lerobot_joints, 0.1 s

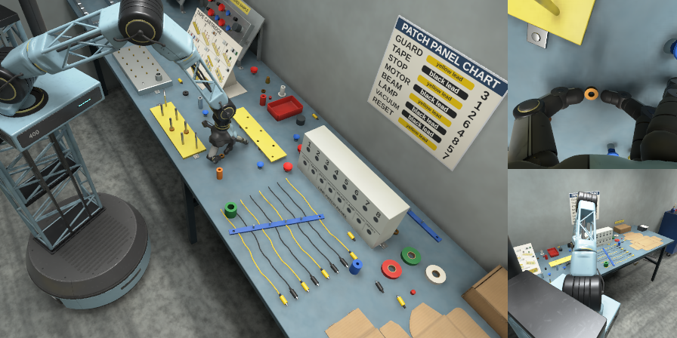R joints -32 59 14 98 -27 26 -22, 553 460 3, 0 1 -100, 7 100 1, 26, tips 0 -26 157, 30 125 157, 0 23 160, -30 124 157. Torso joints 672. Base. Camera 1233 -432 1228, -33 56 -76, 83 56 6
{"j1.pos": -32.4, "j2.pos": 58.8, "j3.pos": 13.9, "j4.pos": 98.1, "j5.pos": -26.6, "j6.pos": 26.3, "j7.pos": -22.3, "grip.pos": 17, "thumb_x.pos": 0.0, "thumb_y.pos": -25.9, "thumb_z.pos": 157.4, "index_x.pos": 30.3, "index_y.pos": 124.7, "index_z.pos": 157.0, "middle_x.pos": 0.0, "middle_y.pos": 23.5, "middle_z.pos": 159.7, "ring_x.pos": -30.3, "ring_y.pos": 124.4, "ring_z.pos": 156.9, "t1.pos": 672.0, "forward.pos": 0.0, "left.pos": 0.0, "turn_left.pos": 0.0}

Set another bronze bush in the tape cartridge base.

{"j1.pos": -32.4, "j2.pos": 58.7, "j3.pos": 13.9, "j4.pos": 98.2, "j5.pos": -26.6, "j6.pos": 26.2, "j7.pos": -22.2, "grip.pos": 17, "thumb_x.pos": 0.0, "thumb_y.pos": -23.9, "thumb_z.pos": 158.0, "index_x.pos": 30.3, "index_y.pos": 124.6, "index_z.pos": 157.2, "middle_x.pos": 0.0, "middle_y.pos": 22.1, "middle_z.pos": 160.2, "ring_x.pos": -30.3, "ring_y.pos": 124.2, "ring_z.pos": 157.5, "t1.pos": 671.8, "forward.pos": 0.0, "left.pos": 0.0, "turn_left.pos": 0.0}
